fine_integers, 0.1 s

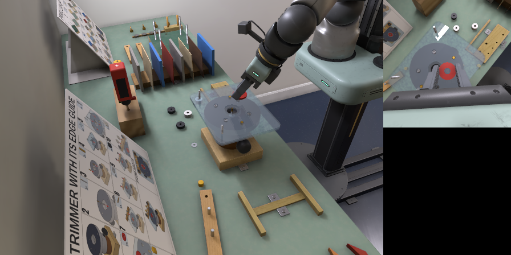R 517 212 184, 35 -36 -87, -72 -69 -1, 34. Base. Camera 837 805 641, -22 -72 -66, -94 33 -5
51735,21203,18362,26251,-11293,7069,3450,0,0,0

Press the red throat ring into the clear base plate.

54027,22532,17478,25711,-11908,7151,0,16,0,-1
